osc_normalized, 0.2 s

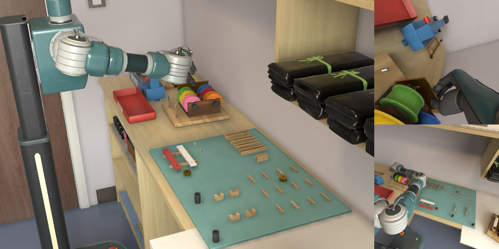R 589 289 106, 49 5 -87, -1 100 6, 0, tips 14 39 124, 22 53 125, 5 53 125, -10 43 56, -22 42 51. Base. Camera -57 -1569 833, 28 86 -43, 94 -33 -4

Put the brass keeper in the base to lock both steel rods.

[0.001, 0.000, -0.029, 0.000, 0.000, 0.000, 1.00, 0.000, 0.000, 0.000, 0.000, 0.000, 0.000, 0.000, 0.000, 0.000, 0.000, 0.000, 0.000, 0.000, 0.000, 0.000, 0.000, 0.000, 0.000]
